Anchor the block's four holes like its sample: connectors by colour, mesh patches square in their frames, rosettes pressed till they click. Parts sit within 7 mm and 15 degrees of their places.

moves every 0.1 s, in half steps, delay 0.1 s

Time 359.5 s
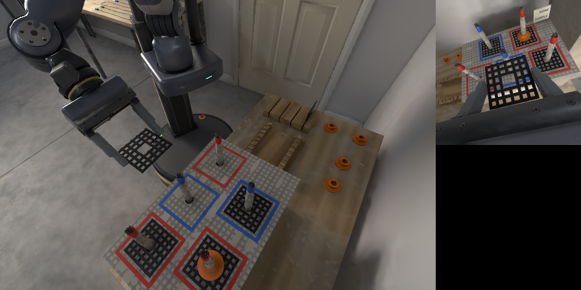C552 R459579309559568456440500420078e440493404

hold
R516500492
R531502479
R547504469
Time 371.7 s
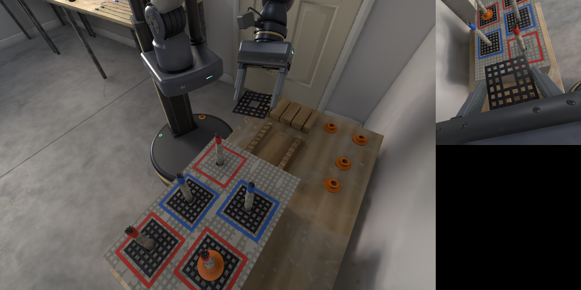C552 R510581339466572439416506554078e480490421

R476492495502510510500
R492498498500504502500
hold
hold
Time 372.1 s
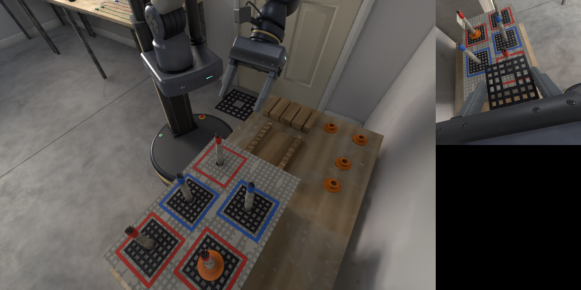C552 R505579337457570442420500560078e480491420

hold
hold
R498502502
hold
hold
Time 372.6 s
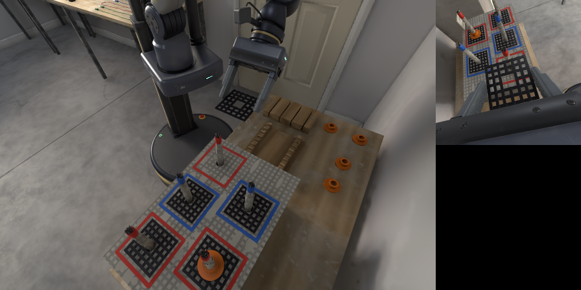C552 R505579337457570442420500560078e480491420

hold
R488500486
R477500471
R465502455500502500500
R459504445
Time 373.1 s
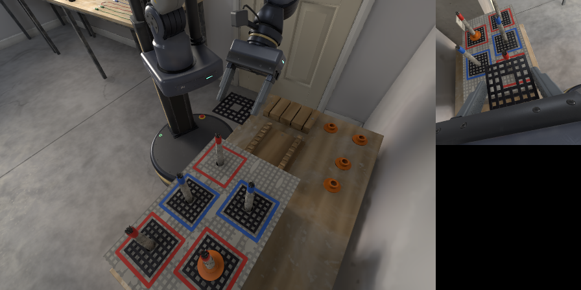C552 R503580334457570442420500560078e480491418

R459506445
R465508453
R475510469
R486512484
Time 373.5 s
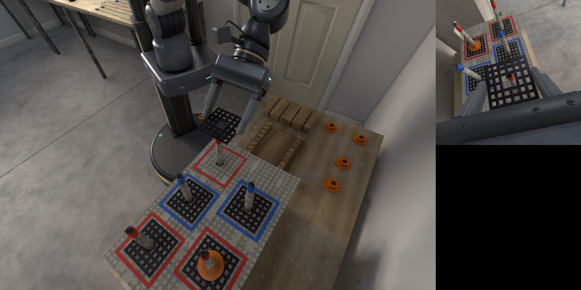C552 R495581323457570443420500560078e478493412

R494518494
R496524500
R498528502
R498534500
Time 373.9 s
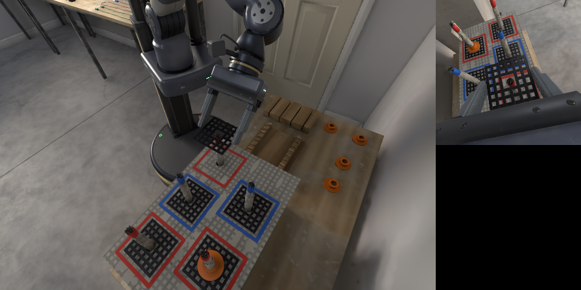C552 R493585321457570443420500560078e479495410

R498552500
R496570500
R496580500
R498576500
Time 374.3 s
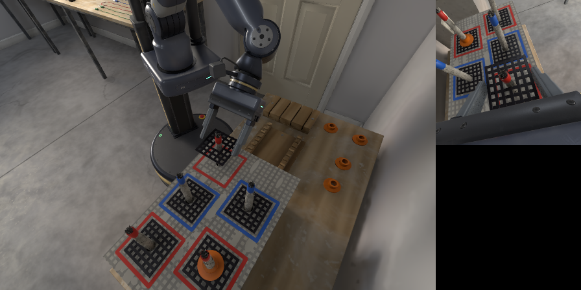C552 R493597320457570443420500560078e482499405

R498560502
R498540502
R498518502
hold
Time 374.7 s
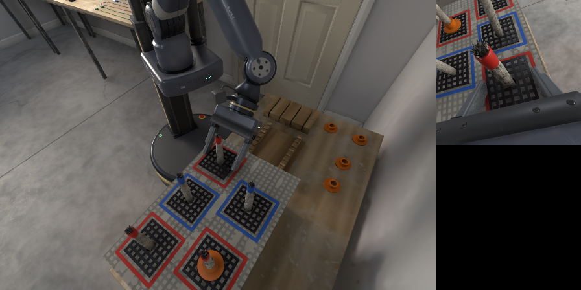C552 R493610320457570443420500560078e487505399

hold
R498500502500500500514
hold
hold
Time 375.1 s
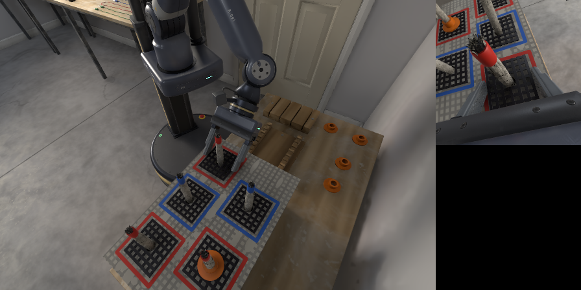C552 R493611320457569442420500560081e487505398

hold
hold
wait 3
R500494504
R504482512
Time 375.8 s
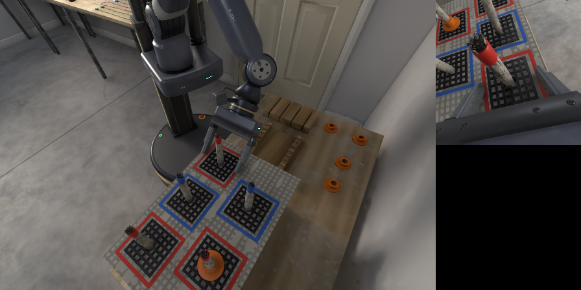C552 R493611321457569443420500560092e487505398

R517452526
R531426539
R551428555502498502500
R570448564506496504500
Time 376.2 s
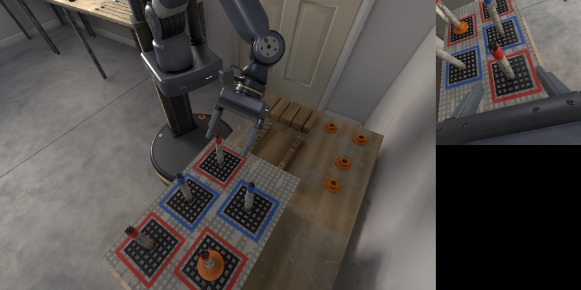C552 R498600327457569443420500560092e486500405

R588474570508496506500
R596496571508494506500
R598516571506492508500
R600526571506492506500
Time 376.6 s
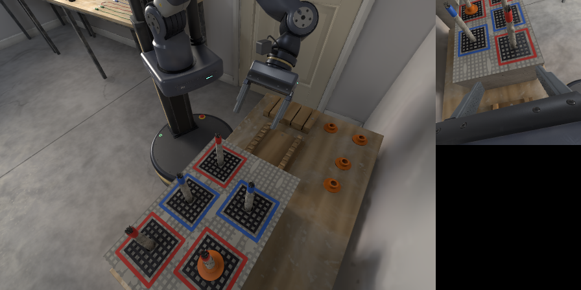C552 R518596342456571444418493556092e492499414

R598532567506492504500
R598534567504490504500
R598536567502488502500
R596536565502488500500
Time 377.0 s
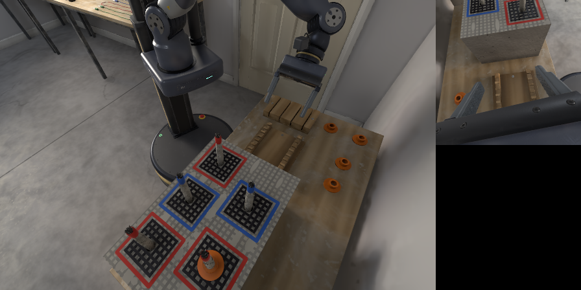C552 R541603357457570444414488550092e506506419

R598538565500488500500
R600540565498486498500
R598540565498484496500
R598542565496482494500
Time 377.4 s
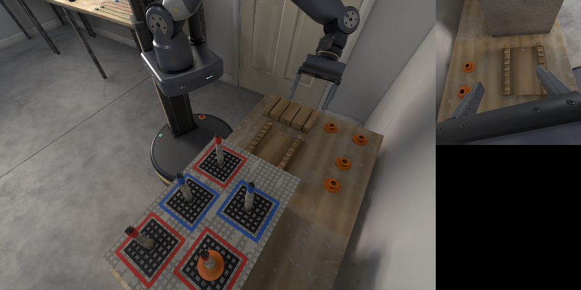C552 R563611371463570439410488541092e519517426

R596544563494482494500
R598548561494480492500
R598554557492478490500
R591562548492480490500
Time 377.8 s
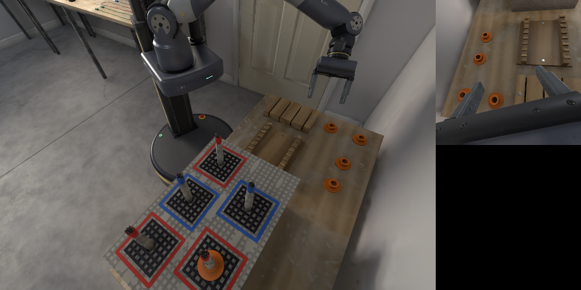C552 R585622385475569432404494528092e530531435

R567568524492484492500
R538566499494488494500
R516554484
R501536480
